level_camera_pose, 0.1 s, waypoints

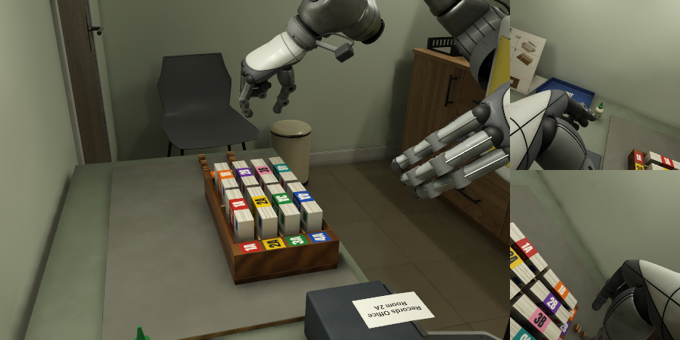R 16 258 836, -6 91 40, -97 4 -24, 23, tips 14 23 134, 16 78 135, 7 47 79, -11 44 71. L 205 194 480, -46 67 58, 72 -10 68, 104, tips 9 10 133, 25 -112 135, 6 -113 135, -11 -113 131. Base. Camera 484, 0 42 91, 100 0 0
R504565459494591540403504476023t500500500i500500500m500500500r500500500 L551548370454567558572490568104t500500500i500500500m500500500r500500500 B500500500

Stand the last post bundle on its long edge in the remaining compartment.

R507563460495591541403505476023m500501500 L551549370454567558572490568104 B500501500
